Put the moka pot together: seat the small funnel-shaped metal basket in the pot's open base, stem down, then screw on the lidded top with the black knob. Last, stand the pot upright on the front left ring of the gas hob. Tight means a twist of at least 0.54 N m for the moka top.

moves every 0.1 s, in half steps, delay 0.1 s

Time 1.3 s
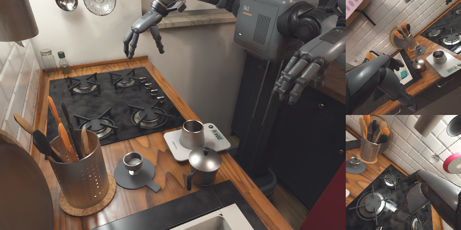C536 R477571441500600500408500461096t517487622i529606624m506607625r482607621e503528540 L574560361500600500592500539096t517513622i529394623m506393625r482393621e659573393

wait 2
Lr501511501
Lr504542495
Lr505563468
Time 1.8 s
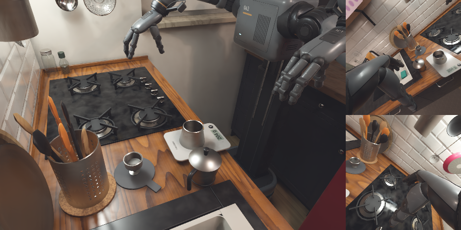C536 R477571441500600500408500461096t517487622i529606624m506607625r482607621e502528540 L574560361500600500592500539096t517513622i529394623m506393625r483400622e659573393

Lr504552450
Lr501524457
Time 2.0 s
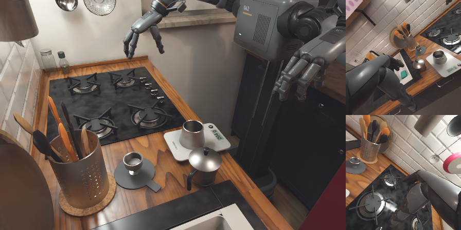C536 R477571441500600500408500461096t517487622i529606624m506607625r482607621e502528540 L574560361500600500592500539096t517513622i529394623m506393625r487449604e659573393

hold
Lr500501493
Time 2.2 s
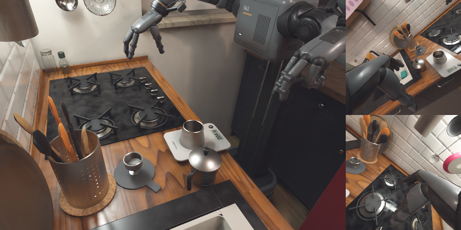C536 R477571441500600500408500461096t517487622i529606624m506607625r482607621e502528540 L574560361500600500592500539096t517513622i529394623m506393625r487460574e659573393

Lr500500495
Lr500499496
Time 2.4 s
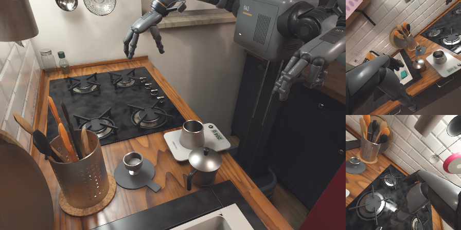C536 R477571441500600500408500461096t517487622i529606624m506607625r482607621e502528540 L574560361500600500592500539096t517513622i529394623m506393625r487461570e659573393

Rr501490501
Rr504458495
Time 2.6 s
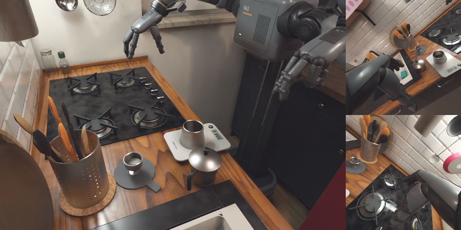C536 R477571441500600500408500461096t517487622i529606624m506607625r482607621e502528540 L574560361500600500592500539096t517513622i529394623m506393625r487460567e659573393

Rr505437468
Rr504448448
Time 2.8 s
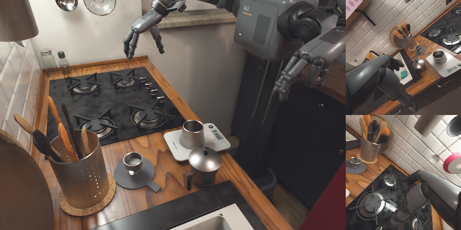C536 R477571441500600500408500461096t517487622i529606624m506607625r485578620e502528540 L574560361500600500592500539096t517513622i529394623m506393625r487460567e659573393

Rr501476454
hold
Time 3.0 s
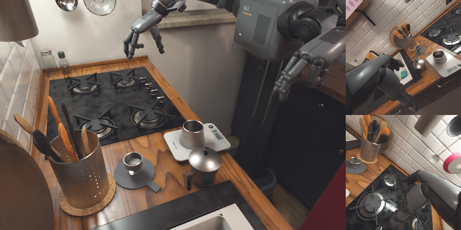C536 R477571441500600500408500461096t517487622i529606624m506607625r487540581e502528540 L574560361500600500592500539096t517513622i529394623m506393625r487460567e659573393

Rr500500492
Lm500501500
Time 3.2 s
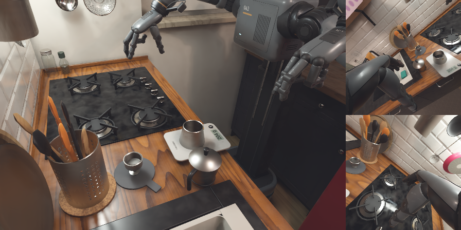C536 R477571441500600500408500461096t517487622i529606624m506607625r487540570e502528540 L574560361500600500592500539096t517513622i529394623m506393625r487460567e659573393

R507506496494500496500 L487504500500498500500t500495501i500504501m500505500
R517518489483500493500 L464512500500496500500
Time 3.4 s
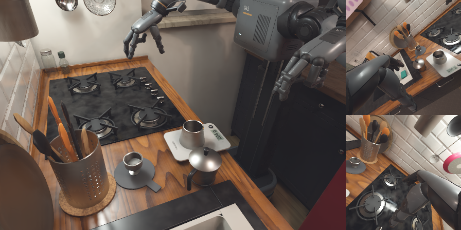C536 R477571440501600500408500461096t517487622i529606624m506607625r487540567e502529540 L574560361500600500592500540096t517513622i529394624m506394625r487460567e659572392

R530534480469500487500 L436522501500494500500t500494502i500504501m500505500
R542546472457500482500 L411528503500490500500t500494502i500503501m500501500r500500499
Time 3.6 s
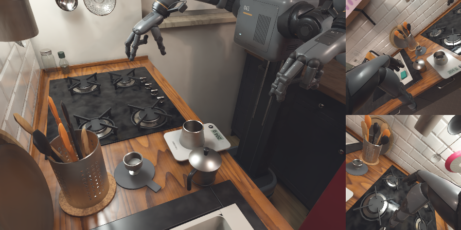C536 R480574438504600491408500461096t517487622i529606623m506607625r487540567e501532543 L569562361500600501591500541095t517509623i529398625m506397625r487460567e657570390

R549556468449500479500 L396534504500488500500t500487503i499507502m500505501r500500497
R552560465446500478500 L391536502499488503500t500501500i500501500m500502500r500501500
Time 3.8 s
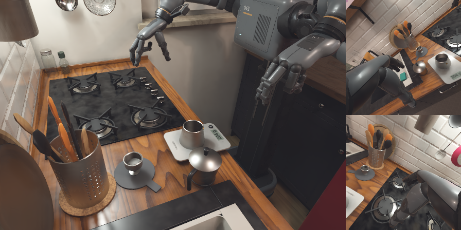C536 R485579434511596474408500461096t517487622i529606623m506607625r487540567e501539547 L558566361501600501589499545090t517505624i528399625m506399625r487459566e653564386

R553560464445500476500 L391536502499488503500t500493501i500505500m500507500r500500499
R555562463445498476500 L392538504499488503500t500506499i500497499m500499500r500500502
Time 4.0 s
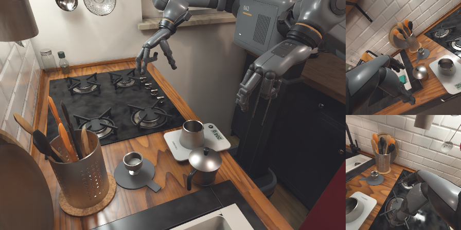C536 R491586430519587455408500461096t517487622i529606623m506607625r487540567e501548551 L546570361501600501587499549084t517502625i528402626m506401625r487460566e648557383

R552558465449500479500 L398536503499488503500m500498500
R549554468452500480500 L410532499499488503500r500500501e433458478
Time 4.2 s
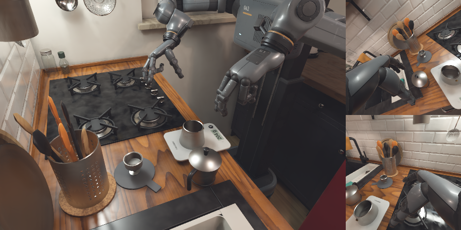C536 R497592425526575439408500461096t517487622i529606623m506607625r487540567e502557553 L535574361501600501585499553084t517502625i528402625m506402625r487460566e641548379

R545552470454500481500e513558509 L415526496499488503500e417530482
R544560467458500483500e540610500 L405528499500490504500e397570488
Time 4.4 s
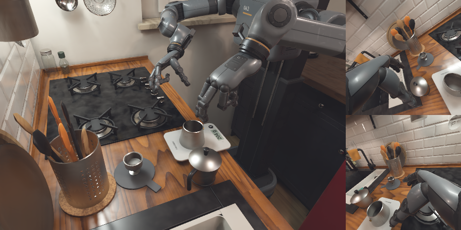C536 R502598421531561427408500461096t517487622i529606623m506607625r487540567e504564554 L526577361501600500582499557089t517506624i528400625m506400625r487460567e632550377

R543568460463500485500e563644490 L393536501500490504500
R531576464477502489500e559614479 L386540505499488503500
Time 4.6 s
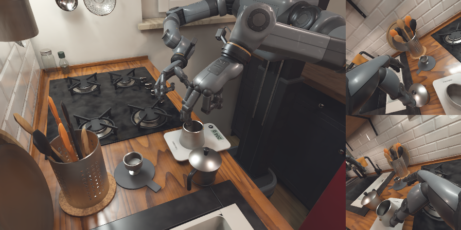C536 R508604417535547419408500460096t517487622i529606623m506607625r487540567e510580553 L515580360500600501580499560090t517506624i528400625m506400625r487460567e620557377

R518564469e547574474 L384536506498486501500
R509542482e534550483 L386538505498486501500
